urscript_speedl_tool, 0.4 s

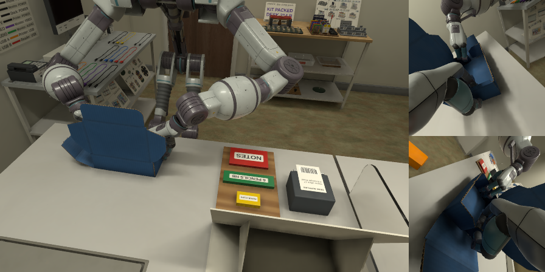R -364 646 720, -8 90 -44, 98 -1 -20, 0, tips 26 45 133, 30 63 135, 9 55 79. L -142 652 723, -1 100 -1, 100 1 -1, 7, tips 22 -45 151, 30 -70 153, 6 -74 154. Base. Camera 681, 2 61 79, 100 -3 0

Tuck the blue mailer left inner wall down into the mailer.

speedl(in_tool([0.000, 0.000, 0.000, 0.00, 0.00, 0.00]), a=5) # right
rq_move(255) # right
set_thumb([0.000, 0.000, 0.000]) # right
set_index([0.000, 0.000, 0.000]) # right
set_middle([0.000, 0.000, 0.000]) # right
speedl(in_tool([0.000, 0.000, 0.000, 0.00, 0.00, 0.00]), a=5) # left
rq_move(255) # left
set_thumb([0.001, -0.005, -0.003]) # left
set_index([-0.001, 0.008, -0.003]) # left
set_middle([0.001, 0.004, -0.002]) # left
set_base([0.000, 0.000, 0.000])
